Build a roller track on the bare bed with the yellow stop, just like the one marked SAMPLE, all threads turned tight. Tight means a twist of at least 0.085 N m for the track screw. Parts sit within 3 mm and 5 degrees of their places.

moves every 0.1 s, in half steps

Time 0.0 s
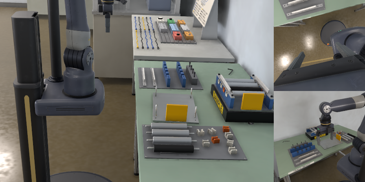C524 R465621715500600499510499401110e436545639

R500500498
B502496499
B507485496
B514472492
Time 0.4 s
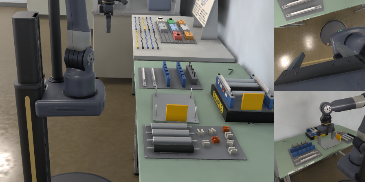C524 R468621711500600498509498400110e437545636

B521460489
B525452487
B525450487
B524451487
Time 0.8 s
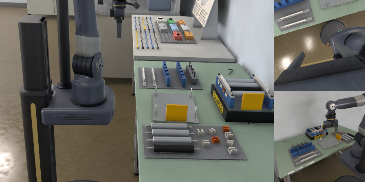C524 R483621689500600499505499400110e448545617

B520458488
B516469491
B509483495
hold
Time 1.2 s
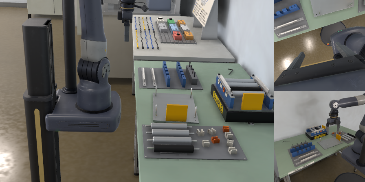C524 R491621677500600499503499400110e456545604

hold
hold
R502498498
hold
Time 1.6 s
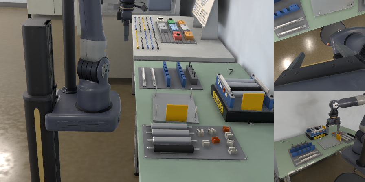C524 R491621678500600499503499400110e456545604

hold
hold
R507500507
R519502517
R537504534
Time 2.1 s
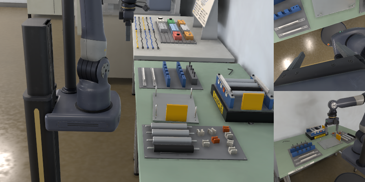C524 R493621681500600499503499400110e457545606

R550506550
R562506564
R569508569
R572508573502500500500
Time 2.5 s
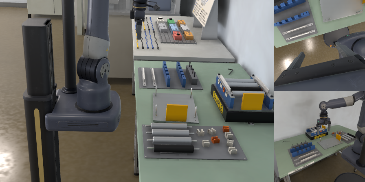C524 R507623695500600499503499400110e465545622

R572508573
R571506571
R569506571
R569508571
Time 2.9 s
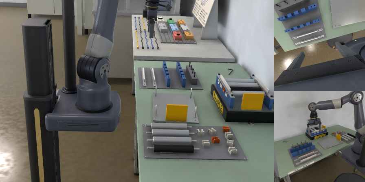C524 R523624711499600499503499400110e477551639

R566510565
R552520552
R534532533
R517532515
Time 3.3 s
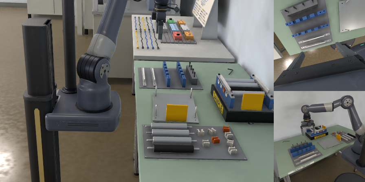C524 R533630721499600499503499400110e486558651

R505526505
R500514500
R500504498502500500500
hold
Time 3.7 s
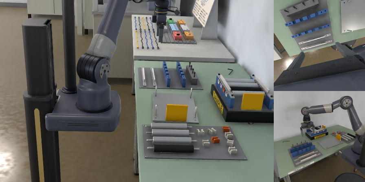C524 R533633722500600500503500400110e487559652

hold
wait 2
R497498496
R497496494
hold
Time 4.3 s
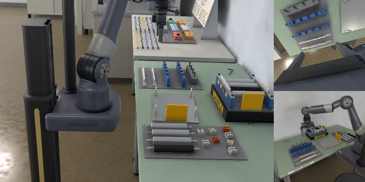C524 R533632721500600500503500400110e487559652

hold
hold
R504502501500506500460
R511508502500514500460
R519516507500526500460
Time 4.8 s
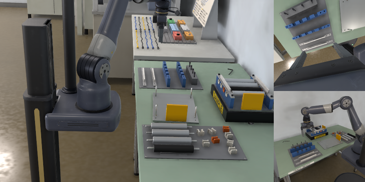C524 R535633722500600500496500400092e488560653

R528522511500540500460
R539530515500552500460
R546534516500560500460
R548538518500564500464
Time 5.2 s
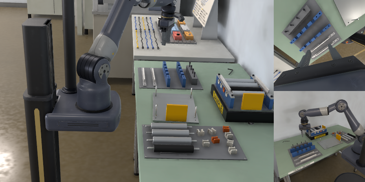C524 R544640726500600499457499410056e494565658

R548536518500564500500
R548536518500566500500
R548538518502566498500
R548538520502566498500
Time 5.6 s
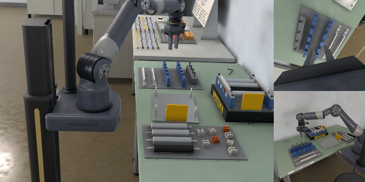C524 R554649730500600499419500441034e501575664

R548536520500564500500
R548538518500564500500
R546542516500562500500
R535544514502550500500
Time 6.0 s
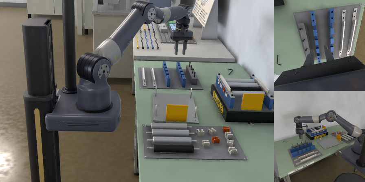C524 R565658734499600499401499484034e509587670

R526548510502538498500
R515538503500520498500
R504530499500508500500
R500514498
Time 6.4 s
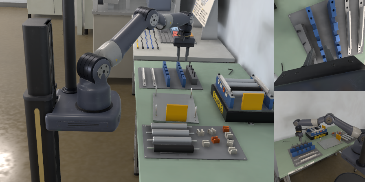C524 R567666735500600499400500498034e513594672

hold
R498498498
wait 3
R498506498
R498518498
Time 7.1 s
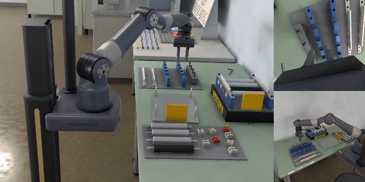C524 R567667736500600499400500497034e513595673

R497534496
R500546498
R500550498
R498548498
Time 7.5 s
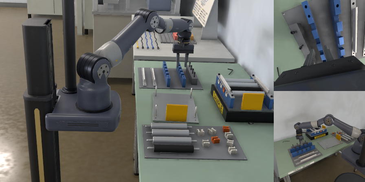C524 R567676735500600499400500497034e514597674

R497544496
R497540496
R500532498
R500520500
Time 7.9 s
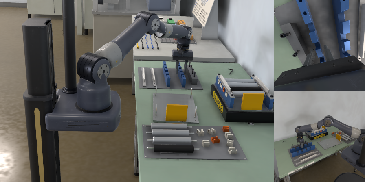C524 R567685735500600499400500497034e515601675

hold
R498500498
R497498496500500500466
hold
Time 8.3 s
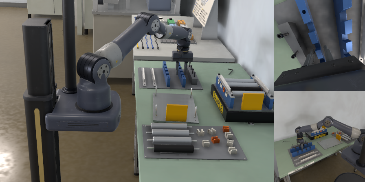C524 R567686735500600499400500497028e515601675

hold
hold
hold
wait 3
R498486498
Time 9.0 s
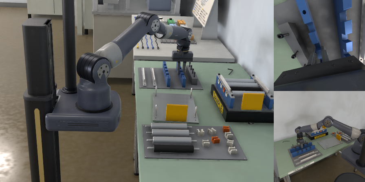C524 R567686735500600499400500497016e515601675

R498468498
R499438494
R500412486
R501404461
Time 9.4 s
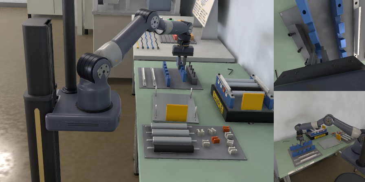C524 R567676734500600499400500497016e513596673

R503412437
R503438412500502500500
R502464398
R503482392500502500500
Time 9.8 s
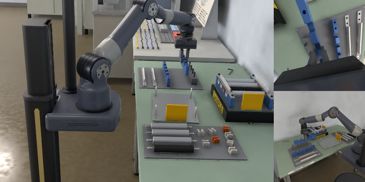C524 R568663717500600499400500498016e510579661

R505490389500504500500
R505494389
R504494387
R503494390500502500500
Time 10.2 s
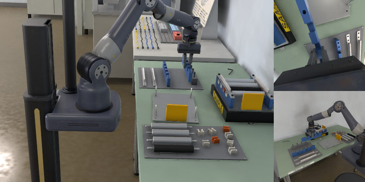C524 R569662693500600500400500500016e508567647

R503496390
R504496387498504500500
R504494387
R505494389
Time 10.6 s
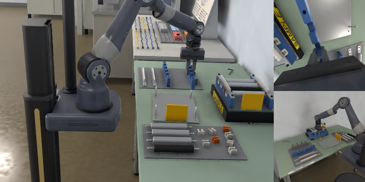C524 R570662669499600500400499502016e506561635

R505494389500502500500
R505496389500504500500
R504498398
R501510416
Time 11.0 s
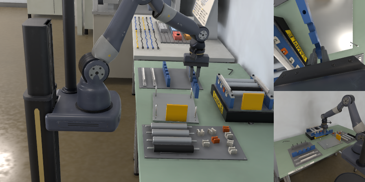C524 R571663646499600500400499503016e504557625

R502522443
R501528469498502500500
R500524488
R497512496
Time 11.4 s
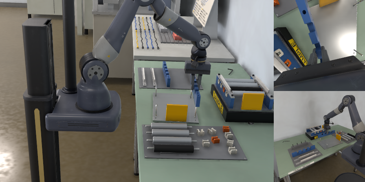C524 R572668638499600499400499504016e507559623

R498502500
R498496500
hold
R498496498
R496502501
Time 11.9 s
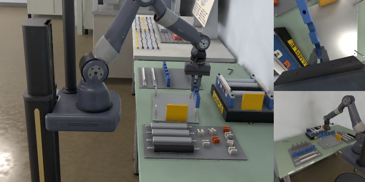C524 R571669639499600499400499504016e507559623

R496510501
R498514500
R500512500
hold
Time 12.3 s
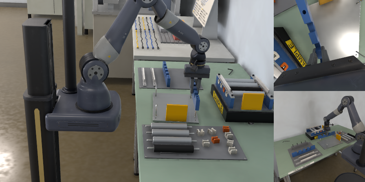C524 R571673639499600499400499504016e509560623

R498498498
hold
hold
R498506498
R498516498
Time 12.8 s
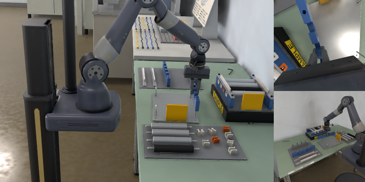C524 R571674639499600499400499504016e509560623

R498530498
R498536498
R498536498
R498528498
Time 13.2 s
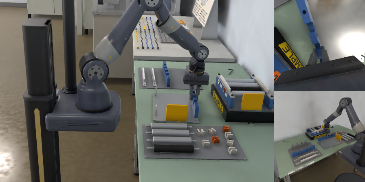C524 R571682639499600499400499504016e514564625

R498520498
R498512498
R498504498
hold
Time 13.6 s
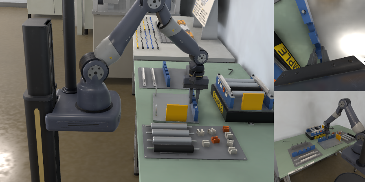C524 R571685639499600499400499504016e516565625

hold
R498502498500500500518
hold
hold
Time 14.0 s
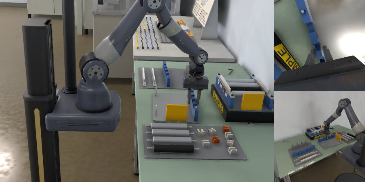C524 R571686639499600499400499504034e516565625

hold
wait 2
R498484500
R498466500
R498438500
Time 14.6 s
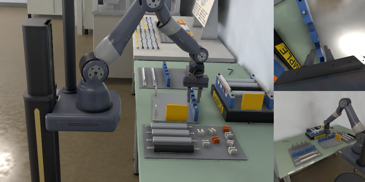C524 R571683639499600499400499504034e514564625

R497416505
R492406526
R484408549
R479434575500498500500
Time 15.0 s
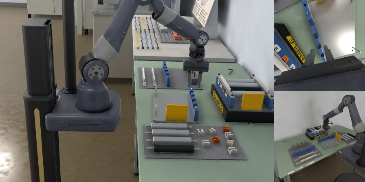C524 R570664645499600499400499504034e504557625

R474460594
R470482607500498500500
R469494609
R469500609502498502500
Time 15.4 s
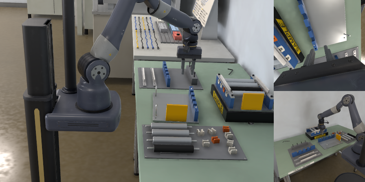C524 R564659667500600499400500502034e500557633

R471500609502496502500
R471498609
R468500607500498500500
R468500607502498500500
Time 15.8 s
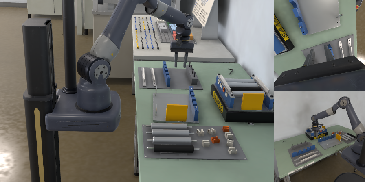C524 R558659691499600499400499500034e500561644

R468498607502498500500
R470498607502498500500
R471500609
R470500607502498500500
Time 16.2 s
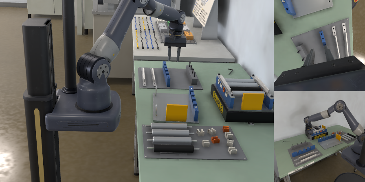C524 R552659715500600499400500499034e500568657

R471500601500496500500
R476512583
R483524562
R489530532
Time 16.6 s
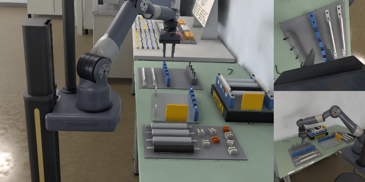C524 R547662733500600498400500497034e500578668

R496528511
R500516500
hold
hold
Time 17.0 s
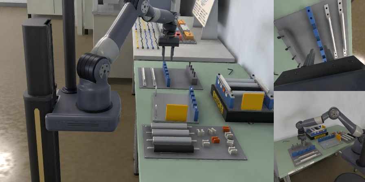C524 R547666735500600499400500497034e501580670

hold
R498508498
R497520496
R499536496
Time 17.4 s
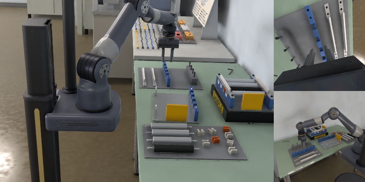C524 R547669735500600499400500497034e501580670

R499546496
R500550498
R498550498
R497548496
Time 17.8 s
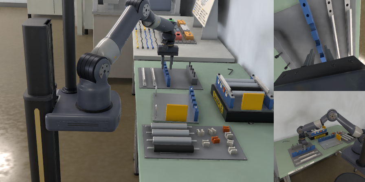C524 R547680735500600499400500497034e503584673

R500542498
R500530498
R500520498
hold
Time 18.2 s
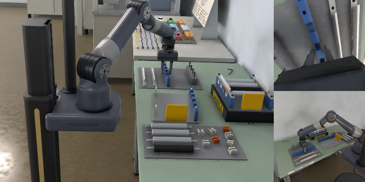C524 R547686734500600499400500497034e504587674

hold
R498498498502498500466
hold
R500498498500500500500
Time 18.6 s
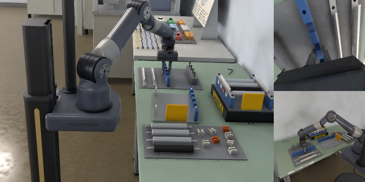C524 R547687735500600499400500497019e504587674

R500498498
hold
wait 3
R500486498
R499468496
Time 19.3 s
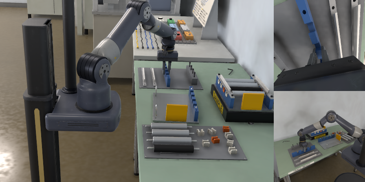C524 R547686734500600499400500497016e504587674

R499438494
R495414485
R491406463
R487416439500502500500
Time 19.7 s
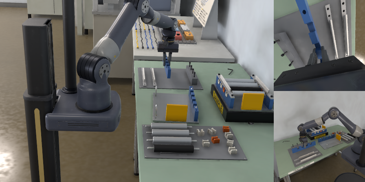C524 R546671731500600499400500497016e501578668

R483438418
R481462402500502500500
R479482392
R479490394500502500500
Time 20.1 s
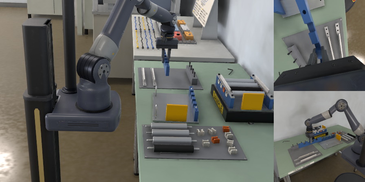C524 R542662711500600500400500498016e495563654

R479494392
R478496390498504500500
R479496392
R478496390500502500500
